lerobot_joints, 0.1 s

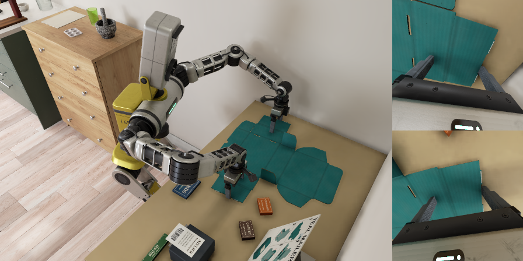R joints 109 29 -125 106 -78 59 -98, 420 -107 18, 1 6 -100, -23 -97 -6, 107. L joints 103 47 -122 74 -71 71 8, 521 332 19, -1 -6 -100, 22 97 -6, 107. Torso joints 305. Base. Camera 568 -917 1082, -27 69 -68, 94 33 -3
{"right_j1.pos": 109.5, "right_j2.pos": 29.0, "right_j3.pos": -124.6, "right_j4.pos": 105.9, "right_j5.pos": -78.4, "right_j6.pos": 58.7, "right_j7.pos": -98.0, "right_grip.pos": 97, "left_j1.pos": 102.7, "left_j2.pos": 47.0, "left_j3.pos": -122.0, "left_j4.pos": 73.8, "left_j5.pos": -70.8, "left_j6.pos": 70.6, "left_j7.pos": 7.7, "left_grip.pos": 97, "t1.pos": 304.9, "forward.pos": 0.0, "left.pos": 0.0, "turn_left.pos": 0.0}

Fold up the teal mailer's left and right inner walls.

{"right_j1.pos": 111.0, "right_j2.pos": 30.7, "right_j3.pos": -122.4, "right_j4.pos": 106.5, "right_j5.pos": -76.3, "right_j6.pos": 59.3, "right_j7.pos": -99.4, "right_grip.pos": 96, "left_j1.pos": 104.4, "left_j2.pos": 47.6, "left_j3.pos": -120.6, "left_j4.pos": 74.1, "left_j5.pos": -68.9, "left_j6.pos": 73.1, "left_j7.pos": 7.2, "left_grip.pos": 96, "t1.pos": 305.1, "forward.pos": 0.0, "left.pos": 0.0, "turn_left.pos": 0.0}
